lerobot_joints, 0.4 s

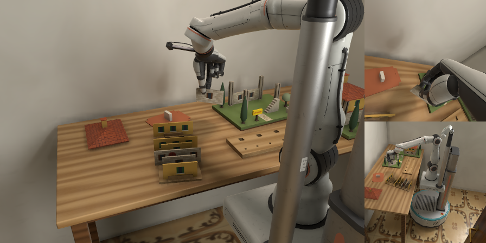R joints -21 -5 112 -59 66 59, 578 78 183, 5 -4 -100, 80 -60 6, 0, tips 21 56 176, 34 78 178, 9 78 178, -14 61 80, -31 60 72. Torso joints 374. Base. Camera -460 531 621, 84 -29 -46, -34 -94 -3
{"j1.pos": -21.2, "j2.pos": -4.7, "j3.pos": 112.0, "j4.pos": -59.4, "j5.pos": 66.0, "j6.pos": 58.6, "grip.pos": 0, "thumb_x.pos": 21.3, "thumb_y.pos": 56.5, "thumb_z.pos": 176.3, "index_x.pos": 33.9, "index_y.pos": 77.9, "index_z.pos": 177.5, "middle_x.pos": 9.2, "middle_y.pos": 77.5, "middle_z.pos": 178.0, "ring_x.pos": -14.2, "ring_y.pos": 61.0, "ring_z.pos": 79.7, "little_x.pos": -31.4, "little_y.pos": 59.8, "little_z.pos": 71.9, "t1.pos": 374.2, "forward.pos": 0.0, "left.pos": 0.0, "turn_left.pos": 0.0}

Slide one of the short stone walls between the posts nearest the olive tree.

{"j1.pos": -11.3, "j2.pos": -0.2, "j3.pos": 104.6, "j4.pos": -61.2, "j5.pos": 71.6, "j6.pos": 56.3, "grip.pos": 0, "thumb_x.pos": 23.1, "thumb_y.pos": 71.0, "thumb_z.pos": 171.6, "index_x.pos": 32.5, "index_y.pos": 71.6, "index_z.pos": 175.1, "middle_x.pos": 8.6, "middle_y.pos": 70.0, "middle_z.pos": 174.7, "ring_x.pos": -14.4, "ring_y.pos": 61.4, "ring_z.pos": 79.5, "little_x.pos": -30.9, "little_y.pos": 59.8, "little_z.pos": 71.8, "t1.pos": 374.2, "forward.pos": 0.1, "left.pos": 0.0, "turn_left.pos": 0.0}
